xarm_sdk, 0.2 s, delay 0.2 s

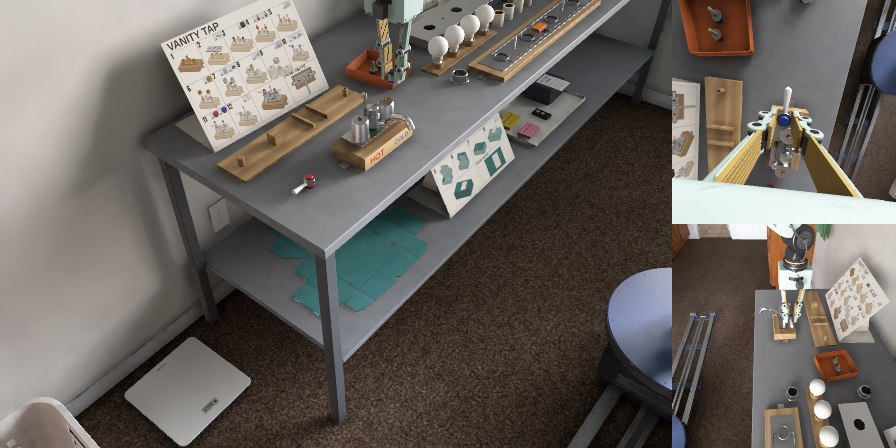R 865 333 963, 0 -1 -100, -100 1 0, 26. Base. Camera -37 1519 1842, 50 -52 -69, -75 -66 -5
arm.set_servo_cartesian([864.6, 332.7, 962.8, 180.0, -0.7, -90.3])
arm.set_gripper_position(128)
base.move(0.0, 0.0, 0.0)

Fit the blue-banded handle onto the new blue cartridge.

arm.set_servo_cartesian([846.6, 388.1, 955.8, 179.9, 0.0, -90.3])
arm.set_gripper_position(73)
base.move(0.0, 0.1, 0.0)
